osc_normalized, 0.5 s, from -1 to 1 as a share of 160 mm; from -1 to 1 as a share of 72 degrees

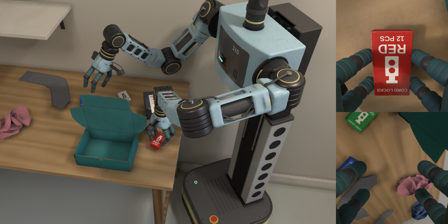R 573 -234 228, 47 -1 -88, 66 67 34, 55, tips 19 -35 131, 19 36 131, -19 36 131, -19 -35 131. L 373 -36 37, 11 8 -99, 64 -77 1, 37, tips 19 26 131, 19 -27 131, -19 -26 131, -19 27 131. Base. Camera 619 764 1031, -23 -66 -71, -94 34 0

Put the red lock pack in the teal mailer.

[0.000, 0.004, 0.001, 0.000, 0.000, 0.000, 0.02, 0.000, 0.000, 0.000, 0.000, 0.000, 0.000, 0.000, 0.000, 0.000, 0.000, 0.000, 0.000, 0.051, 0.561, 0.264, 0.018, -0.034, -0.418, 0.85, 0.000, 0.000, 0.000, 0.000, 0.000, 0.000, 0.000, 0.000, 0.000, 0.000, 0.000, 0.000, 0.000, 0.000, 0.000]
